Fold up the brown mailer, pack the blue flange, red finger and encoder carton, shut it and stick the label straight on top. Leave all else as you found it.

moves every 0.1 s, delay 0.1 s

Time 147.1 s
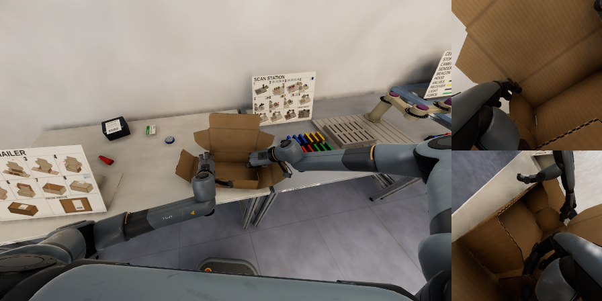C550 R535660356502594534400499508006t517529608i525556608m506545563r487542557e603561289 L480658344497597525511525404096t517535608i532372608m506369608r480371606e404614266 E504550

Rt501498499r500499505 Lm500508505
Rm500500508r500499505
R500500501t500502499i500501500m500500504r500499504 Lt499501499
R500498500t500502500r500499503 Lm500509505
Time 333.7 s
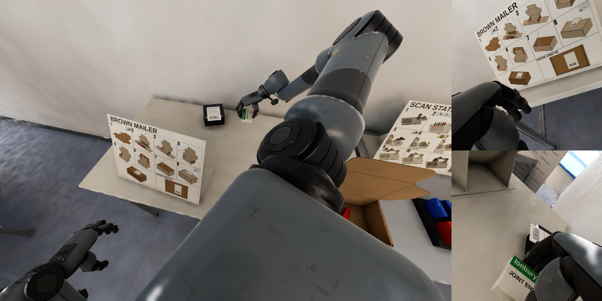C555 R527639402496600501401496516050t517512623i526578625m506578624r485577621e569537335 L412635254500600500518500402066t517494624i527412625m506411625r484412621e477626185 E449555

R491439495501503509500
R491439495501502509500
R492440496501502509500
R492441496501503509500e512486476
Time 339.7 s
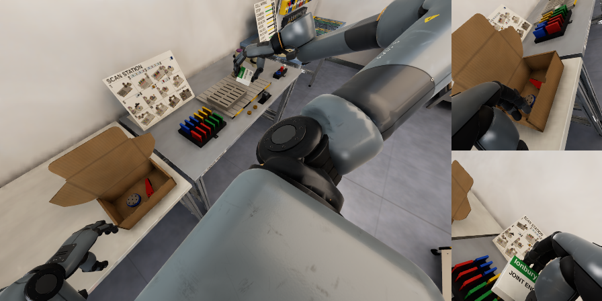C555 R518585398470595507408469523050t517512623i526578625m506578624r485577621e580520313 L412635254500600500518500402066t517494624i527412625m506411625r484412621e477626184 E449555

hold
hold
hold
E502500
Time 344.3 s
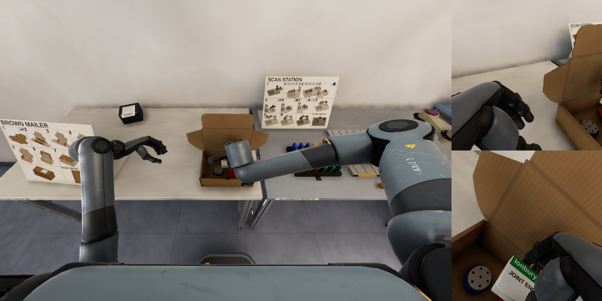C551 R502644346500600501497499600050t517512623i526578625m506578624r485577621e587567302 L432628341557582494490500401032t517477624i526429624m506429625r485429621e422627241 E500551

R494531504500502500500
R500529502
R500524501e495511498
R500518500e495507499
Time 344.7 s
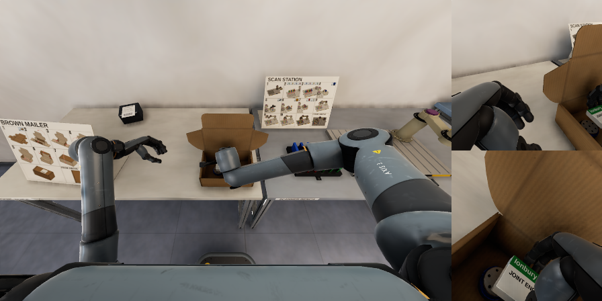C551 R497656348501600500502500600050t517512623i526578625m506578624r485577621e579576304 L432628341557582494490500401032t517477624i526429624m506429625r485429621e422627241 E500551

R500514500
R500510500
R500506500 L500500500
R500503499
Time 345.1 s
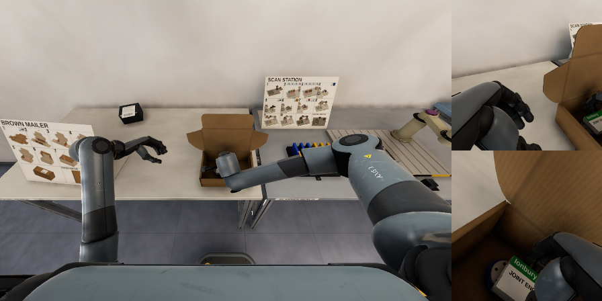C551 R497663349500600500502500600050t517512623i526578625m506578624r485577621e577579303 L432628341557582494490500401032t517477624i526429624m506429625r485429621e422627241 E500551

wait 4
Rt501513499i500493499m500496499
Rt500504500i500498500m500499500r500499500
Rt500499500i500501500m500501500r500501500
Rt500499500i500501500r500502500
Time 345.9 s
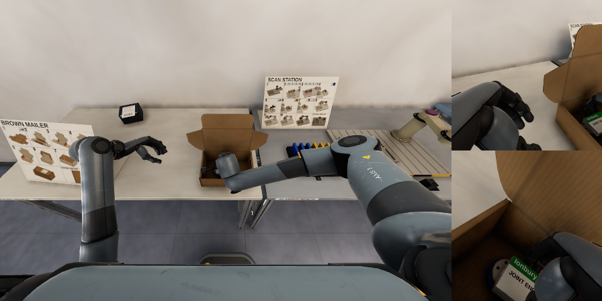C551 R497664348500600500502500600052t516510623i526579625m506579624r485578621e577579303 L432628341557582494490500401032t517477624i526429624m506429625r485429621e422627241 E500551

Rt500499500i500502500m500502500r500502500
Rt500498500i500502500m500503500r500503500
Rt500495500i501507500m500506500r499507500
Rt500494500i501508500m500508500r499509500
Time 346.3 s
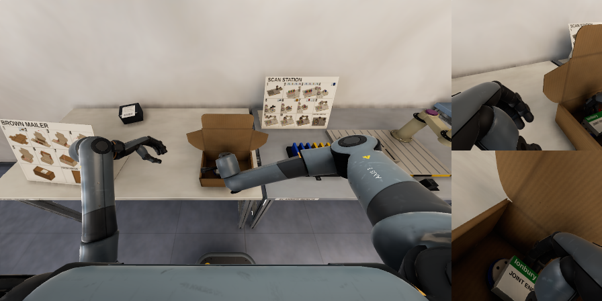C551 R497664348500600500502500600057t516508624i527581625m506581624r484581621e577579303 L432628341557582494490500401032t517477624i526429624m506429625r485429621e422627241 E500551

Rt500497500
Rm500504500
Ri500501500
R500501500
hold
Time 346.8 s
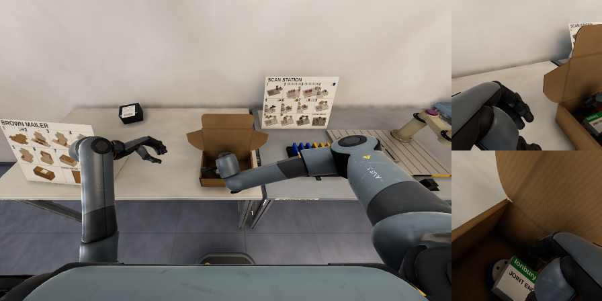C551 R497664348500600500502500600068t516504623i527588625m506589624r484589621e577579303 L432628341557582494490500401032t517477624i526429624m506429625r485429621e422627241 E500551

hold
R500498500
R501486499
R501473498
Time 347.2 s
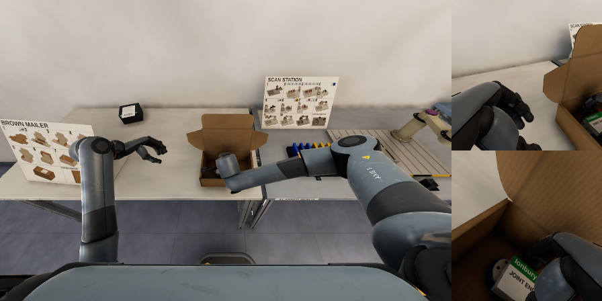C551 R497664348500600500502500600068t516504623i527588625m506589624r484589621e577580303 L432628341557582494490500401032t517477624i526429624m506429625r485429621e422627241 E500551

R500463497e509478504
R500458497e509475504
R500466498e505481503
R500478499
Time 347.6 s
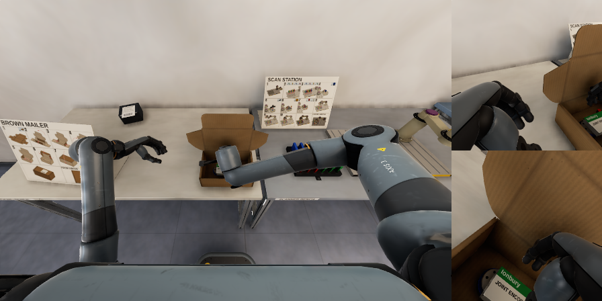C551 R497649347500600500502500600068t516504623i527588625m506589624r484589621e581571304 L432628341557582494490500401032t517477624i526429624m506429625r485429621e422627241 E500551

R500489499
hold
hold
hold
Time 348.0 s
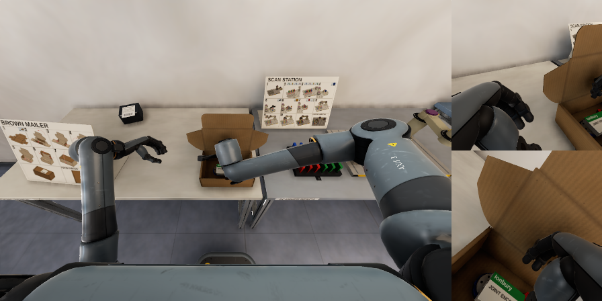C551 R497643347500600500502500600068t516504623i527588625m506589624r484589621e582568305 L432628341557582494490500401032t517477624i526429624m506429625r485429621e422627241 E500551

R511499498499496502500t500506500i500495500m500494500r501494500 L502498503500499499500
R525498495499492505500t500512500i499489500m500489500r501489500 L504497506500498497500
R544496491498487509500t500512500i499488500m500488500r501488500 L507495511500497495500
R559495488497482511500t500511500i499488500m500488500r501488500e566475452 L510494514500496493500
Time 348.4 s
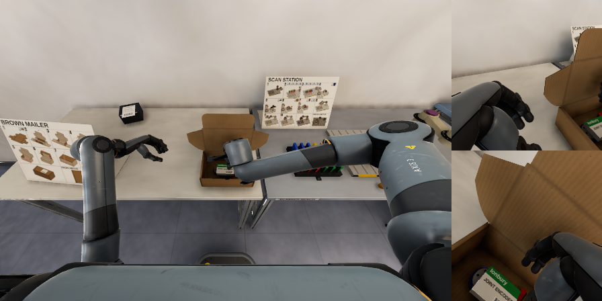C551 R504642345495600499493501600052t516512624i527581625m506581624r484581621e590567301 L433627343560580495492500400032t517477624i526429624m506429625r485429621e423627242 E500551

R565493488497481513500t500508500i500495500m500495500r500495500e561469443 L510493515500496493500
R564492489497484514500t500502500i500496500m500495500r500496500e549467440 L509493516500496493500e500499508
R562488495497493517500t500502500i500498500e536470443 L509494516500495492500e494500506
R560483502497503521500t501502500i500497500m500499500e525473448 L508495516500495492500e498501506
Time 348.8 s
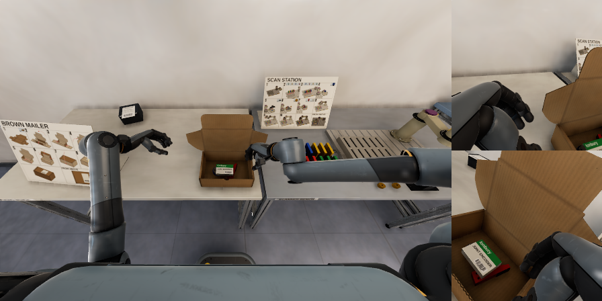C551 R530639340477597492469500595036t516520624i526572625m506572625r485572621e614555279 L437624350568573499498501400032t517477624i526429624m506429625r485429621e424626247 E500551

R558479509496513524500t501509499i499494499m500497500e517479455 L508494516501496492500
R556478515494519526500t500501500i500499500m500499500 L510494517500496492500
R544477521495521526500i500502500m500501500 L511493517500495493500e502499507
R528478528497519525500m500501500 L510494516500495493500e496498504
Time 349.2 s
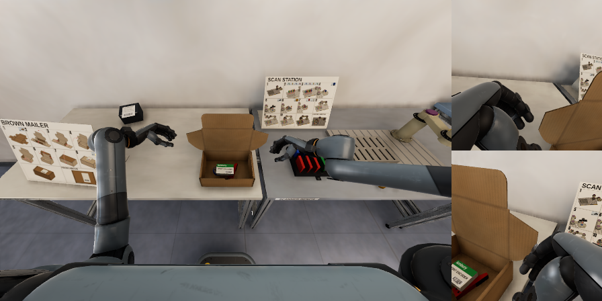C551 R554629345442582496490498599028t517525623i526569625m506570624r485571621e622546259 L442621358577564504504501400032t517477624i526429624m506429625r485429621e425626251 E500551

R508480536498516523500 L508494516500495492500e499499505
R492481541500513520500 L507495516501496492500
R489486535501509516500 L507496513501497494500
R493491525501506511500 L505497508500497496500e499499502
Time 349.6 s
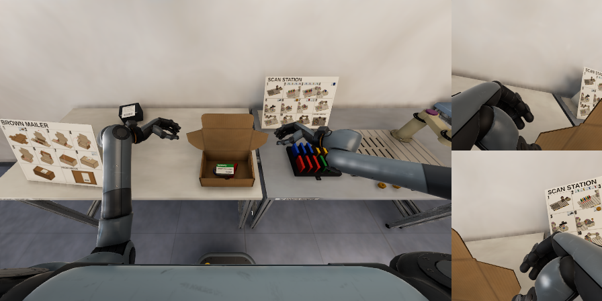C551 R555619360420559510512500599033t517522624i526571625m506571625r485571621e624555257 L446618365583555509511500401032t517477624i526429624m506429625r485429621e426626254 E500551

R496495513 L503498503
R498498503500502501500
hold
R500500500500500500500
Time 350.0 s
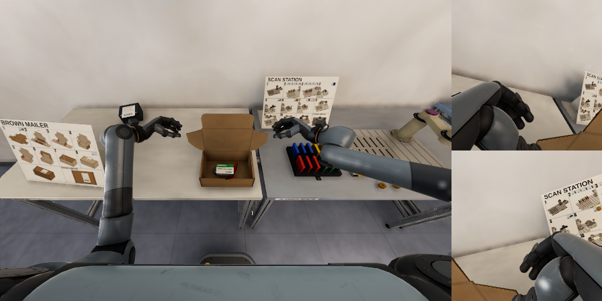C551 R553617365416553513516500599033t517522624i526571625m506571625r485571621e623561259 L447617366584553511513500401032t517477624i526429624m506429625r485429621e425625254 E500551

hold
hold
R496502500t500503500i500497500m500497500r500497500 L504502500t500496500i500502500m500503500r500502500
R491504500t500506500i500495500m500495500r500495500 L507504500t500494500i500504500m500505500r500505500
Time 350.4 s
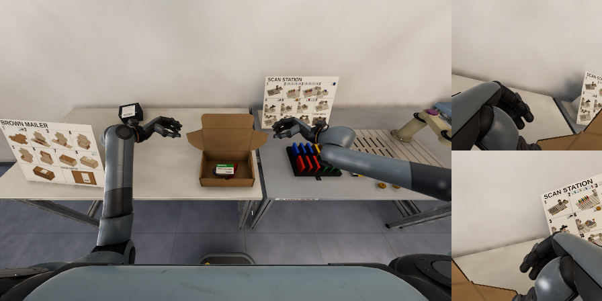C551 R553618365416553513516500599032t517522624i526571625m506571625r485571621e623561259 L447618366584553511513500401032t517477624i526429624m506429625r485429621e425625254 E500551

R486509501m500495500r500495500 L513508501i500504500m500505500
R483511502t500505500i500495500m500495500r500495500 L517511502t500495500i500504500m500505500r500505500e500501496
R483511502t500504500i500495500m500495500r500495500 L518511502t500495500i500504500m500505500r500505500e494500495
R484510502t500504500i500495500m500495500r500495500 L515510502t500495500i500504500m500505500r500505500e497500496
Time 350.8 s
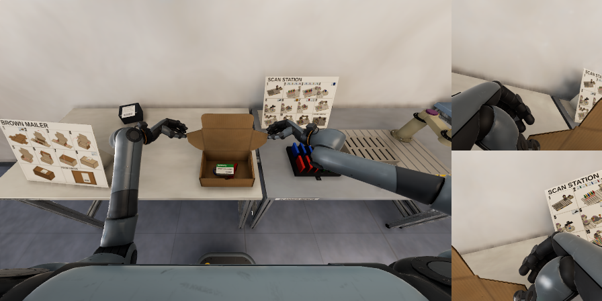C551 R547622366416553513515500599020t517529624i525565625m506564625r486565621e622569259 L453621367584553511513500401019t517471624i525434624m506436625r486435621e426626253 E500551

R487507502t500504500i500495500m500495500r500495500 L511508501t500495500i500504500m500505500r500505500
R491505501t500504500i500495500m500495500r500495500 L509505500t500495500i500504500m500505500r500505500
R496503501t500505500i499495500m500495500r500495500 L506503500t500495500i500505500m500505500r500505500
R498502500t500505500i499494500m500495500r500495500 Lt500495500i500505500m500505500r500505500
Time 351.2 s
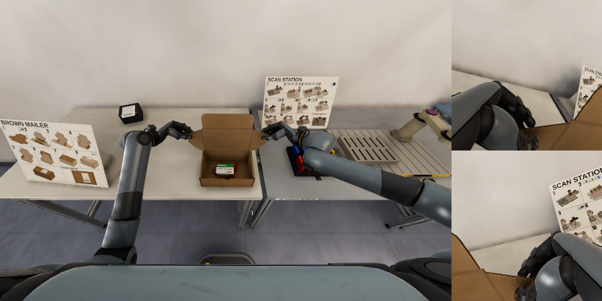C551 R542625367416553513515500599008t517534624i525559625m506558625r486559621e620577260 L458624367584553511513500401007t517464624i525439625m506442625r486441621e426626252 E500551

Rt500505500i499494500m500495500r500494500 L501500500t500495500i500505500m500505500r500505500
Rt500503500i500495500m500495500 Lt500499500i500505500m500505500r500500499
Rt501505498i500497498m500499499r500498499 Lt500500499i500505500m500500499r500499500
R499500500t502512495i500496497m500499498r500497499 Lt501494498i500501499m500502498r500501500
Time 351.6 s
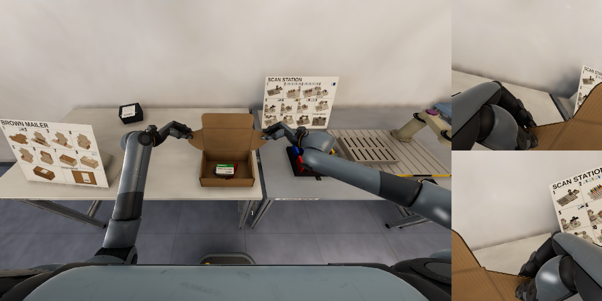C551 R542625367416553513515500599000t517536624i524553625m506553625r487554622e619578261 L458625367584553511513500401001t516463624i524445625m506446626r487444621e427626252 E500551

Rt502517493i500494496m500498497 Lt501487496i500503498m500504498r500501500
Rt502515494m500497498 L500500500t502482494i500506497m500506498r500502499
Rt502514495i499493497m500496498r500496498 Lt502482494i499508497m500507497r500503499
Lt502484494
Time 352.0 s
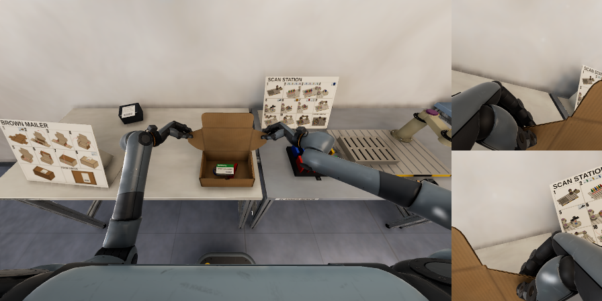C551 R542625367416553513515500599000t517539623i524554624m506554624r487554622e619578260 L458625367584553511513500401000t516460623i524445624m506445625r487444621e427626252 E500551

hold
Rr500497499
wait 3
R501498499 L499499499
hold
R501499500
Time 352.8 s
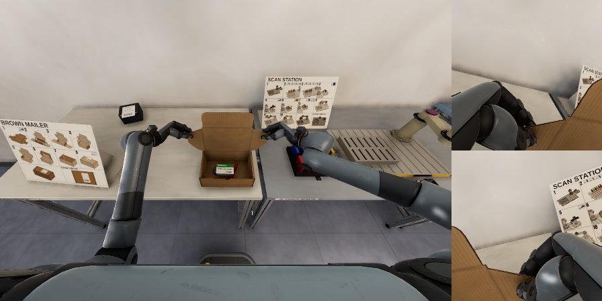C551 R542625367416553513515500599000t517539623i524553624m506554624r487554621e619578260 L458625367584553511513500401000t516460624i524445624m506445625r487445621e427626252 E500551

hold
hold
Le491498499
Le474494497
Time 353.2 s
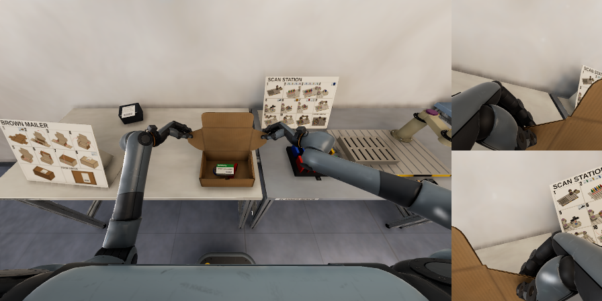C551 R542625367416553513515500599000t517539623i524553624m506554624r487554621e619578260 L458625367584553511513500401000t516460624i524445624m506445625r487445621e427626251 E500551

Le463489496
Le460485497
Le461482498
Le463480500
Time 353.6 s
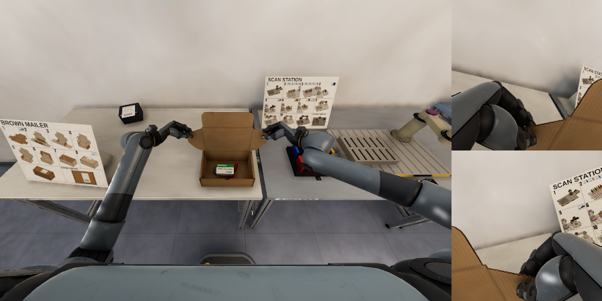C551 R542625367416553513515500599000t517539623i524553624m506554624r487554621e619577261 L458624367584553511512500401000t516460624i524445624m506445625r487445621e413622250 E500551

Le464477501
Le466475503
Ri499493498m500497499r500496498 Le468473504
Le471472506
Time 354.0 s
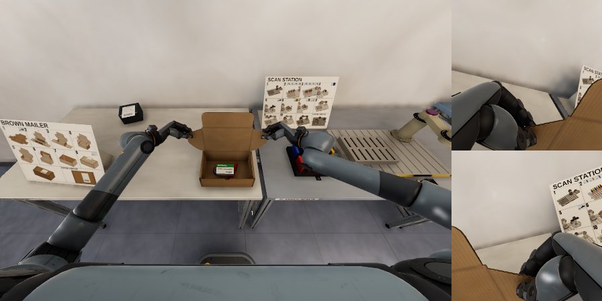C551 R542625367416553513515500599000t517539623i524554624m506554624r487554621e619578260 L458625367584553511513500401000t516460624i524445624m506445625r487445621e398613251 E500551

R500499498500501500500 L499500498500499500500e478477504
R499500495500505500500 L500500495500495500500e492494494
R497500490500510500500 L502500490499490500500
R495500483500517501500 L505501483499483500500
